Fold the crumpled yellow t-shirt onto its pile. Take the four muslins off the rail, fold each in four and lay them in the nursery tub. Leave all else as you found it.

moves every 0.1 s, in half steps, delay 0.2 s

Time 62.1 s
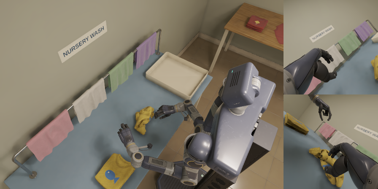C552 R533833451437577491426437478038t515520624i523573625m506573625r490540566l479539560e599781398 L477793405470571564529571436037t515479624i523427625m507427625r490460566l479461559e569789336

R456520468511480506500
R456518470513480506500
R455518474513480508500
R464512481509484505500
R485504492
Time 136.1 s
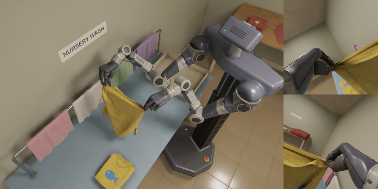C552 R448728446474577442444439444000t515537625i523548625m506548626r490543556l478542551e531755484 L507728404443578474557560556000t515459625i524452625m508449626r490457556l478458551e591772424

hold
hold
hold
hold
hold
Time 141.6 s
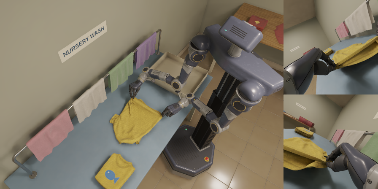C552 R488831502474579445441442444000t515537625i523548625m506548626r490543556l478542551e572787503 L547831461443580481563558552000t515459625i524453625m508449626r490457556l478458551e628789417

R536532549 L538534550502504498500e490492541
R538532550 L538532550
R539530552502500498500 L539532552500502498500
R539528552 L539530552501502496500
R539528552 L539528554
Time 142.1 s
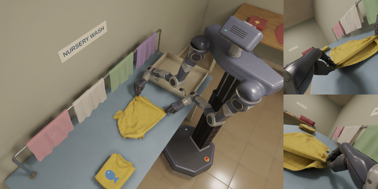C552 R498841516474580446440442444000t515537625i523548625m506548626r490543556l478542551e569786510 L557841475443580482564557550000t515459625i524453625m508449626r490457556l478458551e624786430

R538524550 L538526550500502498500
R524514530 L526514530
R509504509 L511504508
hold
hold
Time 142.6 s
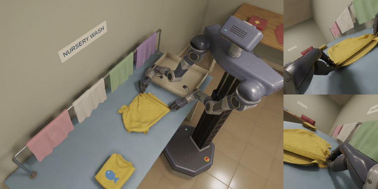C552 R506848528474580446440443444000t515537625i523548625m506548626r490543556l478542551e566784517 L565847486443580483566557549000t515459625i524453625m508449626r490457556l478458551e624780444

hold
hold
R500498500 L500498500
R498500500502502500500 L498500500
hold
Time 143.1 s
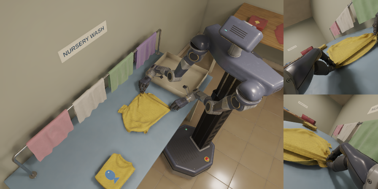C552 R506847528475580446440443444000t515537625i523548625m506548626r490543556l478542551e566784517 L565847486444581483566556549000t515459625i524453625m508449626r490457556l478458551e624780443

R502498498500500500500
hold
hold
hold
Rt502519493m500490495 Li497508497
R500498498t501511496i500499499m500498497r500499502l500499501 Lt501489495i499501499m498503496r500501502l500501501
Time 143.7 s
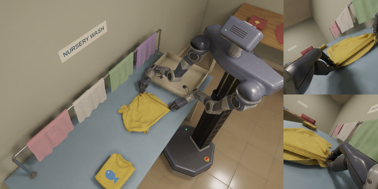C552 R506848528474581447440444444000t515537625i523548625m506548626r490543556l478542551e566784517 L565847486444581483566556549000t515459625i524453625m508449626r490457556l478458551e624780444

Rt500498499i501512501m500511499r500498506l501498505 Lt500504499i501487502m499492499r500502506l501502505
Rt499490500i500513500m500518500r500499506l501497506 Lt500514499i500481501m500484499r500501506l501503506
Rt499487500i500518500m499517500r500499504l500499506 Lt501515500i501480500m499484500r500501504l501501506
Ri500512500m499510500r500500502l500500504 Lt500511500i499488498m499491500r500500502
Rt500495500i500506500r500500502 Lt500504500r500500502l500500502
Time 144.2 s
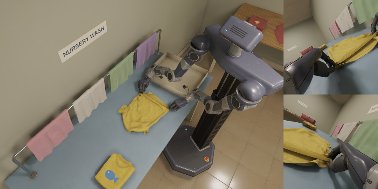C552 R505848528474581447440444444014t515532624i524559625m507562626r490541562l479539556e566784517 L565847486444581483566556549013t515467624i524440627m508437625r490459562l479461556e624780444

Rm500501500r500500502 Lr500500502
Rt499496501m500499500r500500502 Lr500500502l500500501
Rm500499500
Rr500499501 Lr500501501
Rt499496501r500499501 Lr500501501
Rt499495501
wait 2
Rt499494501e511502506
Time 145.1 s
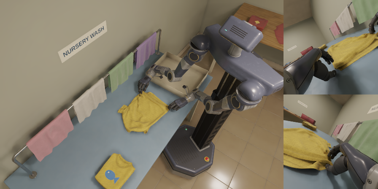C552 R505847528474581447440444444025t515527624i524568625m506568625r490540566l479539559e566784517 L565847486444581483566556549028t515475624i523432625m507432625r490460566l479461560e624780444

hold
Re515504510
R504500501 L504498501
R513498510e516502514 L515496508
R521496521t499494500 L528494516
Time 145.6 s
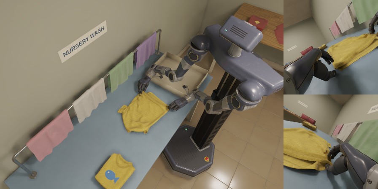C552 R505847528474581447440444443026t515527624i524568625m506568625r490540566l479539559e569785519 L565847486444581483566556549028t515475624i523432625m507432625r490460566l479461560e624780444

R525492524t499495500 L530490516
R520486519 L525486511
R511478508502500500500t500500501 L516476502501502496500
R505466497506502499500t501503500 L507468493501506492500
R500448486510502499500t501504500 L500450486502506488500
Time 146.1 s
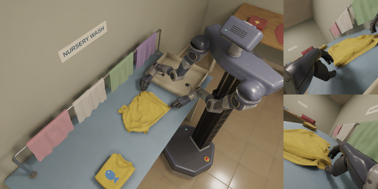C552 R510844533474581448440444443032t514521625i524568625m506568625r490540566l479539559e572785520 L571844490444582484567556549028t515475624i523432625m507432625r490460566l479461560e626781443

R497430481512502500500 L497432481500508486500
R495420477510504499500 L495420479500510486500
R491420475510504499500 L491420477500510486500
R488430472510502499500 L487430476500508488500
R484444472510504499500 L483442473500510488500
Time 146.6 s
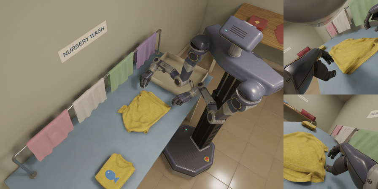C552 R508826529474587458437451439028t515525625i524568625m506568625r490540566l479539559e581789509 L570826485455589488578545543028t515475624i523432625m507432625r490460566l479461560e627787426

R480454467508504497500 L478452469499512490500
R479458463506504497500 L483470475499508496500
R487474474504504499500 L493488489
R497490492
R502498500500500502500 L504498501500500500500
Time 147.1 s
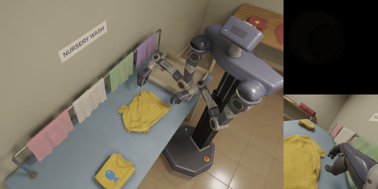C552 R503814521475590466434458438028t515525625i524568625m506568625r490540566l479539559e585789505 L566816479461592491584539537028t515475624i523432625m507432625r490460566l479461560e629788418

hold
hold
L502500498
hold
R502498498 L502500498
R502498498 L502500498
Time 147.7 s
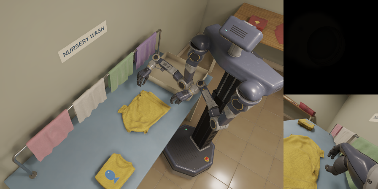C552 R503814521474590465434457438028t515525625i524568625m506568625r490540566l479539559e585789505 L566815479462592491584539537028t515475624i523432625m507432625r490460566l479461560e629788418

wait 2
R478496473504500501500 L495494461500504498500
R453494449508500501500 L488488424501510496500
R446492440510500501500 L480488410501512496500
R447494442508500501500 L476492414501512496500
R451496449508500501500 L470496423501512496500
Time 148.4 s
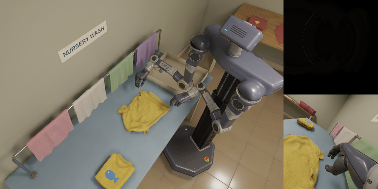C552 R496814514474591469434460436028t515525625i524568625m506568625r490540566l479539559e585789505 L564814469463593493587537533028t515475624i523432625m507432625r490460566l479461560e638789407

R452498455508500501500 L463498430500514498500
R455502457504500499500 L459502434498520498500
R457506458502502498500 L454506435496526497500
R459512458504502499500 L451510435496526499500e530492488
R461516458504500499500 L448516436498526500500e517496496
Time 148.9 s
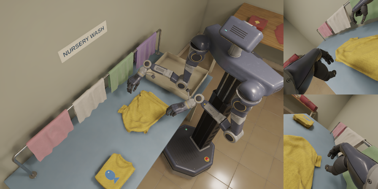C552 R482814500475593474434464434028t515525625i524568625m506568625r490540566l479539559e579788506 L553814448467594498593533518028t515475624i523432625m507432625r490460566l479461560e651787398

R463520461502500498500 L445522442498528498500
R464524465502500498500 L441526445496528497500
R466528467504500499500 L434530449496526499500
R472528470 L436530455498524500500
R484516482 L459518474500516500500
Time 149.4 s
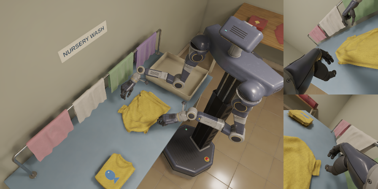C552 R471820490478595477433468433028t515525625i524568625m506568625r490540566l479539559e571787507 L537820432469595503595531492028t515475624i523432625m507432625r490460566l479461560e650788402

R497502495500500500500
hold
hold
hold
hold
